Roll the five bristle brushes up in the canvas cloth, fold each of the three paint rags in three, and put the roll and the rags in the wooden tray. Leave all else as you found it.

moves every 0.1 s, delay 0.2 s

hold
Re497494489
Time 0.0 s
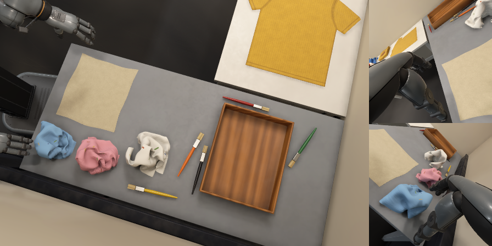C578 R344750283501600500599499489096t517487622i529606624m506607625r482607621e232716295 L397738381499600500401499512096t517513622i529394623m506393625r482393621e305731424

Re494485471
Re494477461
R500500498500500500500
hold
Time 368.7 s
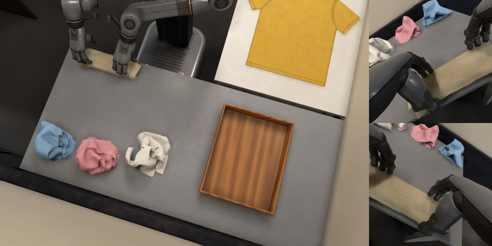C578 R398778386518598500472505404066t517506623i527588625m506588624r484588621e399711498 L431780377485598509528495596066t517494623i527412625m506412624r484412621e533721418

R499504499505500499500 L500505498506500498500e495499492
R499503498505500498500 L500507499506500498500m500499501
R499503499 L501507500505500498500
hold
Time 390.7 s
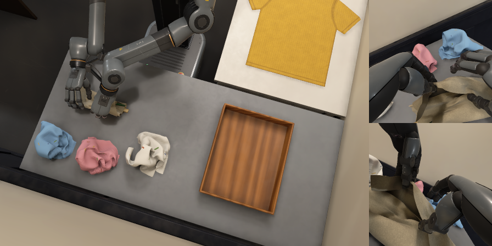C578 R398771328509575434479437425057t517510623i527584624m506584624r484584621e416723459 L415766320470595508528500596000t516460625i524446626m506448627r487453621e513708386

R496496505503500500500 L500493502
R496496505 L500493502
R496496505502501499500 L500494501
R496497506503501499500 L500494500
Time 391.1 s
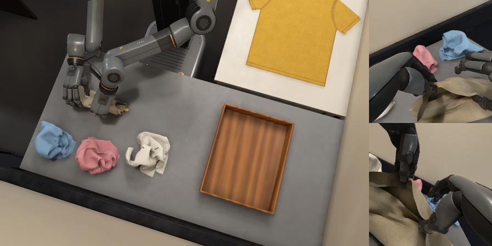C578 R396770331509578437478440423057t517510623i527584624m506584624r484584621e414723462 L415763321470595508528500596000t516460625i524446626m506448627r487453621e515707385

R497496505503500500500 L500494501
R496496505503500500500 L500494501
R496496505503500500500 L500494501
R497496505502500500500 L500494501
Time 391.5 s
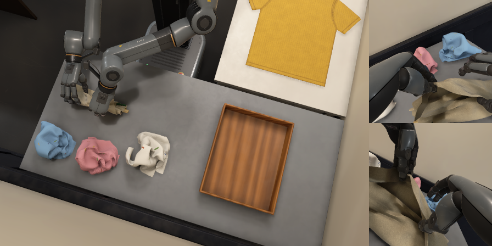C578 R395768333509580440477443421057t517510623i527584624m506584624r484584621e412722465 L415761321470595508528500596000t516460625i524446626m506448627r487453621e515707384

R497497504502500500500 L500495501
R498498502 L501497501
R499500501501501500500
hold
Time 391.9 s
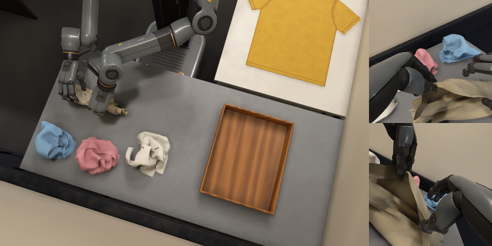C578 R393767335509582443477446419057t517510623i527584624m506584624r484584621e410722467 L415758322470595508528500596000t516460625i524446626m506448627r487453621e516707384

R500500500500500500500
hold
L499499500
R500499501 L499498500
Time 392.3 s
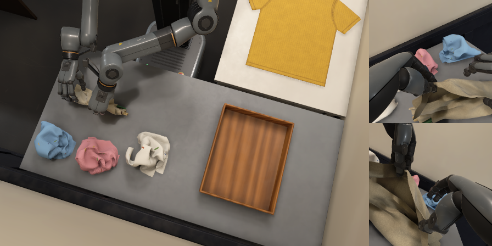C578 R393767335509582444476447419057t517510623i527584624m506584624r484584621e410722467 L415758322470595508528500596000t516460625i524446626m506448627r487453621e516707384

R500498502 L500497501
R500498504501500500500 L501495502
R500497505502500499500 L501494502
R500497505 L500493502
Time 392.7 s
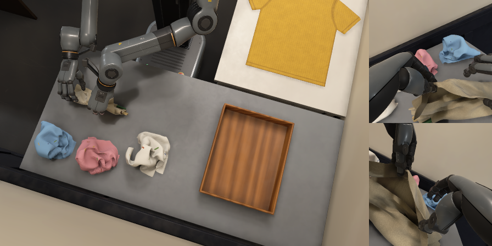C578 R393766336509582444476447419057t517510623i527584624m506584624r484584621e410722468 L414758322470595508528500596000t516460625i524446626m506448627r487453621e516707384

R499497504501500500500 L499493503
R499497504502500500500 L499493503
R499497505 L500493502
R500497505501500499500 L500493502
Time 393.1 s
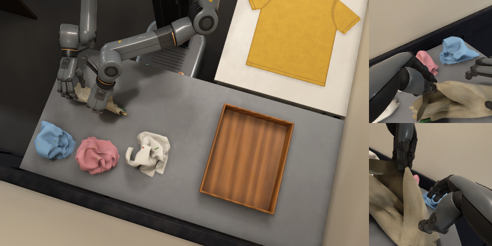C578 R393765338509583446476449417057t517510623i527584624m506584624r484584621e408722470 L415755323470595508528500596000t516460625i524446626m506448627r487453621e517707384

R500497505502500499500 L500493502
R499497505 L500493502
R499497505501500500500 L500493502
R500498504 L500495502
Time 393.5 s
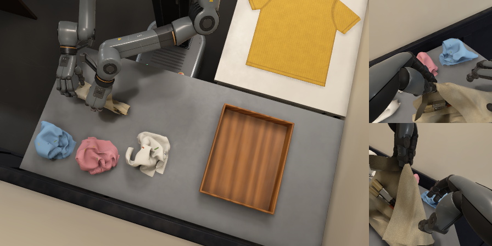C578 R392764340510585448475452416057t517510623i527584624m506584624r484584621e406721472 L414752324470595508528500596000t516460625i524446626m506448627r487453621e517707384

R500498502501500500500 L500497501
L500498500
L500498500
hold
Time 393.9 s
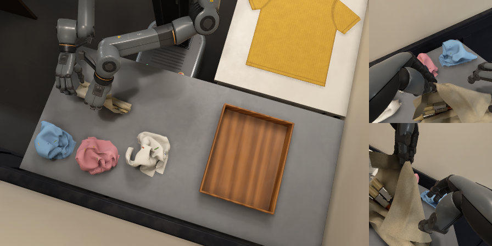C578 R392763342510586449475453415057t517510623i527584624m506584624r484584621e406721473 L414750324470595508528500596000t516460625i524446626m506448627r487453621e517707384

hold
hold
hold
hold
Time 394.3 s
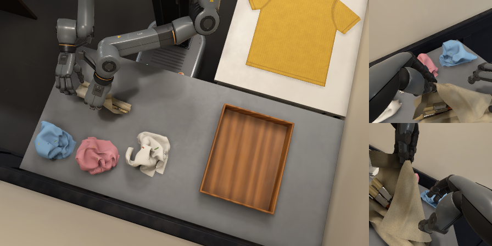C578 R392763342510586450475453415057t517510623i527584624m506584624r484584621e405721473 L414749324470595508528500596000t516460625i524446626m506448627r487453621e517707384

hold
L500502500
L500503501500500499500
L500505502
L500507502500500499500
L500509502
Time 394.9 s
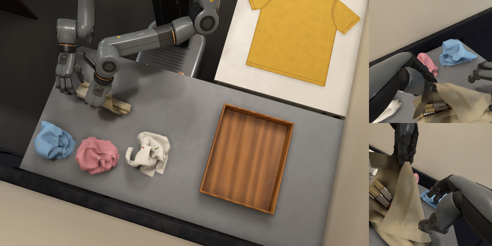C578 R392763342510586450475453415057t517510623i527584624m506584624r484584621e405721473 L414750325471595508528500596000t516460625i524446626m506448627r487453621e517707384

L500509502499500499500
L500509502
L500509502500500499500
L500509501500500499500e499499498
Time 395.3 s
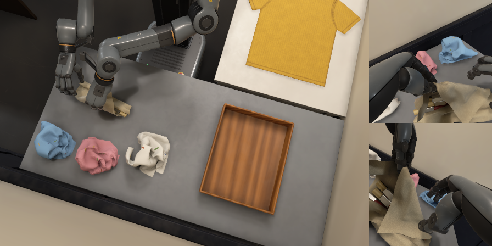C578 R392763342510586450475453415057t517510623i527584624m506584624r484584621e405721473 L414754325472596508528500596000t516460625i524446626m506448627r487453621e517708385

L500509500
L500509499
L500510499
L500510498
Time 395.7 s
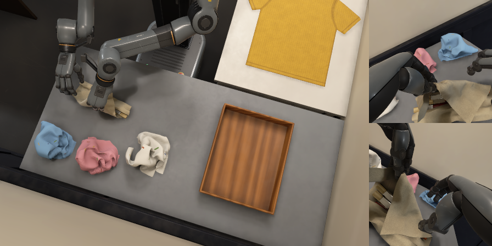C578 R392763342510586450475453415057t517510623i527584624m506584624r484584621e405721473 L414758326473596508528500596000t516460625i524446626m506448627r487453621e516708385

L500510498
L500509498
L500509498
L500510498
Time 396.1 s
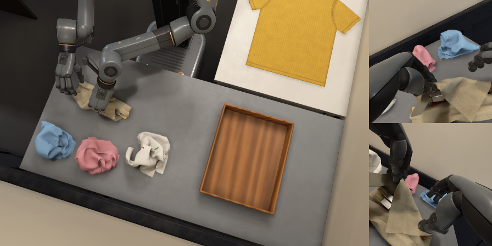C578 R392763342510586450475453415057t517510623i527584624m506584624r484584621e405721473 L414763325473596508528500596000t516460625i524446626m506448627r487453621e515708386

L500509498
L500509498
L500509499
L500507499
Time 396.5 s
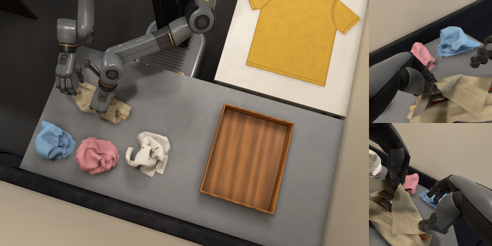C578 R392763342510586450475453415057t517510623i527584624m506584624r484584621e405721473 L414767324473596508528500596000t516460625i524446626m506448627r487453621e514708386

L500505499
hold
hold
hold
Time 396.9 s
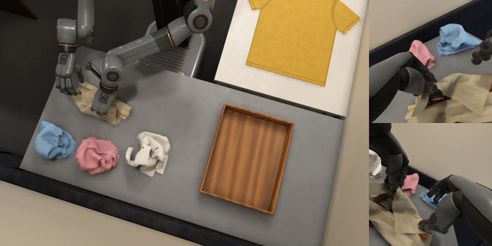C578 R392763342510586450475453415057t517510623i527584624m506584624r484584621e405721473 L414770323473596508528500596000t516460625i524446626m506448627r487453621e512708386

hold
hold
L499501497499500499500
L499501494498500500500
L498502491496500500500
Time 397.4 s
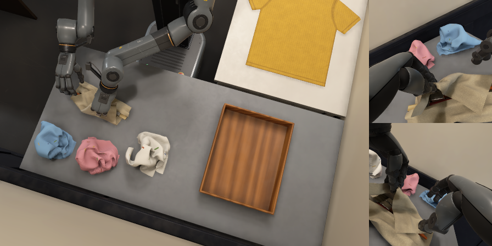C578 R392763342510586450475453415057t517510623i527584624m506584624r484584621e405721473 L414770323473596508528500596000t516460625i524446626m506448627r487453621e512709387

L498503487495500500500
L498504486495500500500
L498504486495500501500
L497503486495500501500
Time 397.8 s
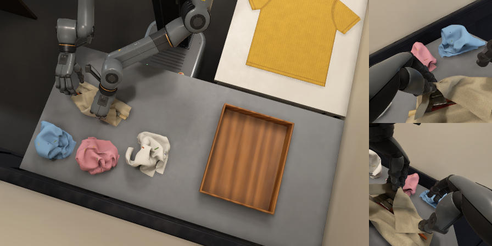C578 R392763342510586450475453415057t517510623i527584624m506584624r484584621e405721473 L413771319474596503528505596000t516460625i524446626m506448627r487453621e510708386

L498504486495500500500
L498505487496500500500
L499506487
L499506488
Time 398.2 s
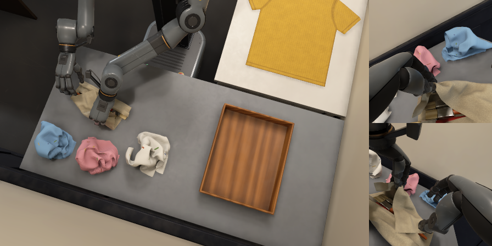C578 R392763342510586450475453415057t517510623i527584624m506584624r484584621e405721473 L412773313473596496528512595000t516460625i524446626m506448627r487453621e505706385

L499507489
L500507488
L500507489
L499507490
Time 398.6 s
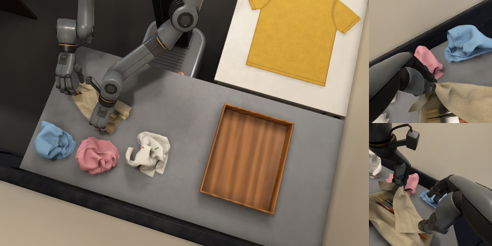C578 R392763342510586450475453415057t517510623i527584624m506584624r484584621e405721473 L412776307473596494528513595000t516460625i524446626m506448627r487453621e499703384

L499507491e476485500
L499509496e477485501
L501503493e480488503
L502497491
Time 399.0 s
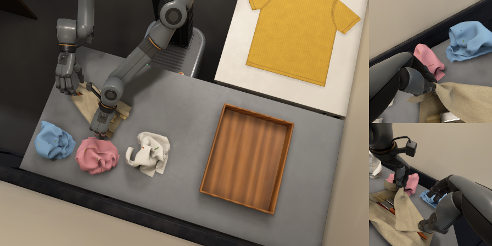C578 R392763342510586450475453415057t517510623i527584624m506584624r484584621e405721473 L411779303473596495528513595000t516460625i524446626m506448627r487453621e490698384

hold
hold
hold
hold
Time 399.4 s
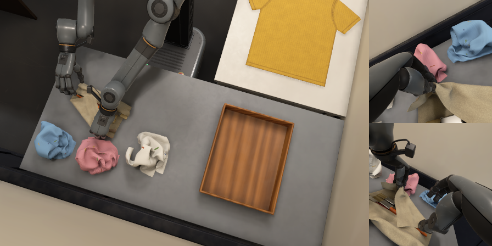C578 R392763342510586450475453415057t517510623i527584624m506584624r484584621e405721473 L412780301473596494528514595000t516460625i524446626m506448627r487453621e485694385

L500500500
hold
hold
hold
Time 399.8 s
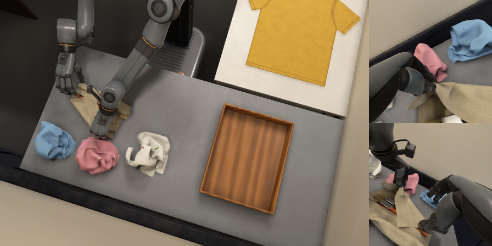C578 R392763342510586450475453415057t517510623i527584624m506584624r484584621e405721473 L412780301473596494528513595000t516460625i524446626m506448627r487453621e485694385

R500500501
L500500501e494499505 B501500500
R501500501 Le490497507
L500499501499500500500e491497506
R500500501 Le494498505 B501500500
hold
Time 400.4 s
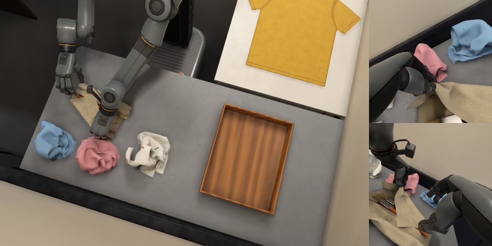C578 R392763342510586450475453415057t517510623i527584624m506584624r484584621e405721473 L412780301473596494528514595000t516460625i524446626m506448627r487453621e482694386

L500500500
L500500500
hold
hold
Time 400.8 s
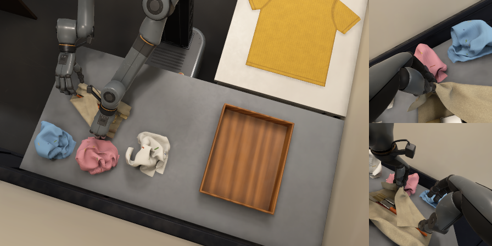C578 R392763342510586450475453415057t517510623i527584624m506584624r484584621e405721473 L412780301473596494528514595000t516460625i524446626m506448627r487453621e481693387

hold
hold
hold
hold
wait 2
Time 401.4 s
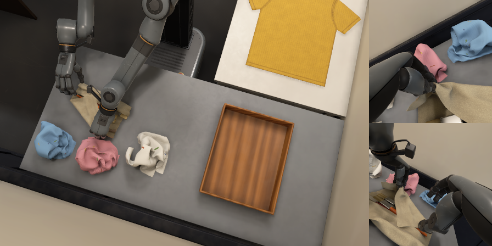C578 R392763342510586450475453415057t517510623i527584624m506584624r484584621e405721473 L412780301473596494528514595000t516460625i524446626m506448627r487453621e481693387

hold
Le502499497
hold
Rt500506500i500495500m500496500r500496500 L500500500e508503496
R501501499502501499500t500507500i499490500m500491500r501491500 L500500502e516508494
R503502497504502499500i499489500m500489500r501489500 L501500502500500501500e521512494
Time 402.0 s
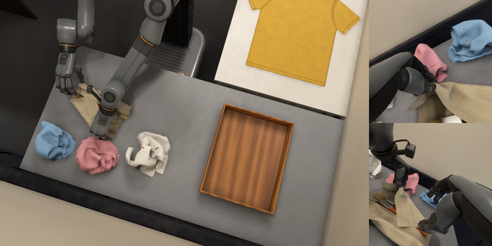C578 R392763342510586450475453415057t517510623i527584624m506584624r484584621e405721473 L412780301473596494528514595000t516460625i524446626m506448627r487453621e481693386

R504504496506504499500t500504500i500495500m500495500r500495500 L502498501e520511495
R505505495508505498500t500503500i500497500m500496500r500496500e507502489 L502500503500500501500e518509496
R505505494508505497500t500503500e500501488 L502500504500501502500e516507497
R504505494508505498500t500504500e496500488 L502500504e514507498
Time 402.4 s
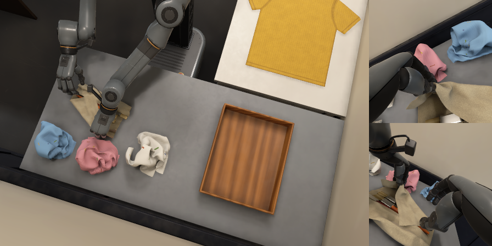C578 R393765341510589455471460413040t517517623i526573624m506574624r485574621e408721471 L412779302472596493528515595000t516460625i524446626m506448627r487453621e489697384

R504505494508505498500t500502500i500499500e494500488 L501499504500500502500e512506499
R504505495509505497500t499500500i500500501e492499487 L502499504
R504505495509506497500t500502500i500499500e492499486 L502499504500500501500
R505505494508506498500t500501500i500501500e495500485 L502500504499500501500
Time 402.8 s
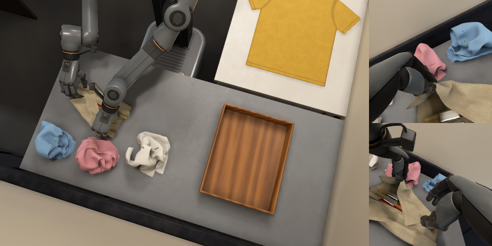C578 R395767339510593465464470412035t517520624i526572624m506572624r485572621e407722466 L413779303470595493528515595000t516460625i524446626m506448627r487453621e495700383

R505505494508505498500i500500499e494499484 L501500504499501502500
R505504494508505497500e493498483 L501499503500501502500
R504505495508505498500e495498483 L502500503500500502500
R504505495508504498500e494498484 L502500504
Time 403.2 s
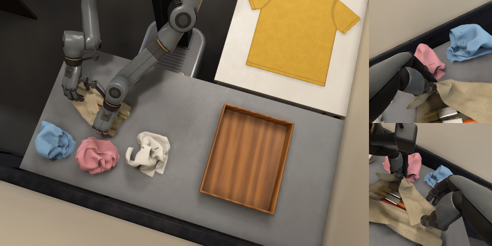C578 R397769336512596476455484412034t517521624i526572625m506572624r485572621e404721459 L413779305468594493528517595000t516460625i524446626m506448627r487453621e499702383

R503504496506503498500i500500501e493497487 L501499503500500501500
R501502497504503499500e494497491
L500500501
hold
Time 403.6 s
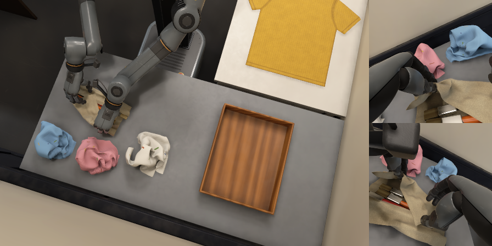C578 R399772335514598487449496414034t517521624i526572625m506572624r485572621e401720453 L414779306466594493527517595000t516460625i524446626m506448627r487453621e502704384

hold
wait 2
R500500501 L500500501
R501500502 L501500502 B502500500
R502500504 L502500504 B504500500
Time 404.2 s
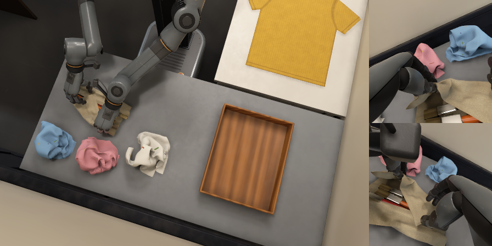C578 R399772334514598488448497415034t517521624i526572625m506572624r485572621e401720452 L414779306466594493527517595000t516460625i524446626m506448627r487453621e502704384

R502500506 L502500506 B506500500
R502501507 L502500507 B508500500
R503500509 L503500509 B510500500
R503500510 L503501511 B511500500
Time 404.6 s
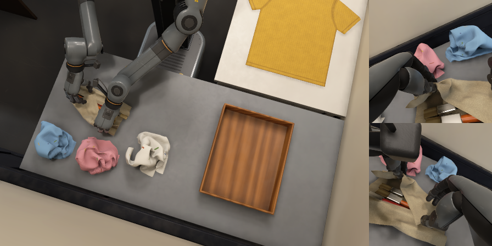C578 R399772335514598488448496415034t517521624i526572625m506572624r485572621e400720452 L414779307466594493527518595000t516460625i524446626m506448627r487453621e504705383

R504500512 L504501512 B513500500
R505500513 L504500513 B514500500
R505501514 L505500514 B514500499
R505501514 L504500515 B515500499
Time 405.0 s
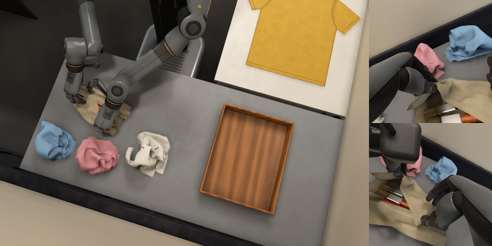C578 R399772335514598487448496415034t517521624i526572625m506572624r485572621e400721452 L414779307466594492527518595000t516460625i524446626m506448627r487453621e507708380

R505499515 L505500515e513505504 B516500500
R505500515 L504501515e513504503 B516500500
R504500515 L504501515e512505505 B516500500
R504500515 L505500515e511505507 B515500500
